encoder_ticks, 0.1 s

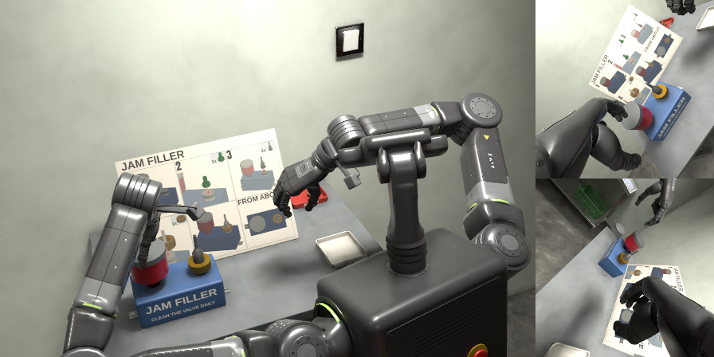R joints 129 34 -91 115 97 -59 7, 441 -8 194, 28 -9 -96, 28 96 0, 32, tips 15 23 124, 21 71 126, 4 71 125, -13 71 122, -28 73 109. L joints 151 78 -102 117 95 -85 8, 429 354 247, 13 24 -96, -89 45 0, 68, tips 16 -5 125, 23 -88 125, 7 -88 126, -10 -40 66, -21 -39 59. Torso joints 173. Base. Camera -511 521 955, 77 -37 -53, -47 -88 -7
3517,2440,1008,3360,3147,1379,2132,32,15,23,124,21,71,126,4,71,125,-13,71,122,-28,73,109,3770,2935,884,3378,3131,1081,2138,68,16,-5,125,23,-88,125,7,-88,126,-10,-40,66,-21,-39,59,173,0,0,2048

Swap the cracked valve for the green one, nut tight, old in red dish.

3517,2440,1008,3360,3147,1379,2132,33,15,23,124,21,71,126,4,71,125,-13,72,122,-27,72,109,3777,2950,890,3384,3114,1052,2153,68,16,-4,125,23,-88,125,7,-89,126,-10,-40,66,-21,-39,60,173,0,0,2048
